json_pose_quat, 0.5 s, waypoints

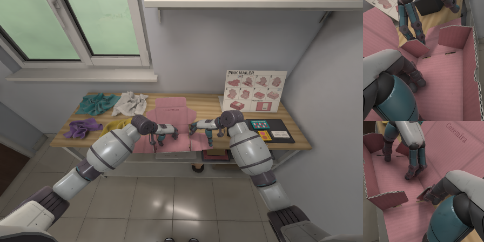R 596 -109 813, -11 9 -99, 61 79 0, 119, tips 21 -14 152, 29 125 155, 6 130 154. L 594 93 783, 0 0 -100, -59 81 0, 73, tips 21 -11 153, 30 -105 155, 6 -103 154. Base. Head 1 50. Camera 137 0 1515, 65 1 -76, 2 -100 0
{"right": {"position": [0.596, -0.109, 0.813], "rotation": [0.068, -0.322, -0.944, -0.022], "gripper": 0.119, "thumb": [0.021, -0.014, 0.152], "index": [0.029, 0.125, 0.155], "middle": [0.006, 0.130, 0.154]}, "left": {"position": [0.594, 0.093, 0.783], "rotation": [0.001, -0.309, 0.951, -0.001], "gripper": 0.073, "thumb": [0.021, -0.011, 0.153], "index": [0.030, -0.105, 0.155], "middle": [0.006, -0.103, 0.154]}, "base": [0.000, 0.000, 0.000], "head": [0.019, 0.872]}

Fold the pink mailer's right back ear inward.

{"right": {"position": [0.600, -0.095, 0.811], "rotation": [0.032, -0.284, -0.958, -0.004], "index": [0.030, 0.133, 0.152], "middle": [0.006, 0.129, 0.154]}, "left": {"position": [0.592, 0.098, 0.763], "rotation": [-0.004, -0.311, 0.950, 0.017], "gripper": 0.069, "thumb": [0.022, -0.014, 0.153], "index": [0.028, -0.095, 0.154], "middle": [0.006, -0.113, 0.155]}}
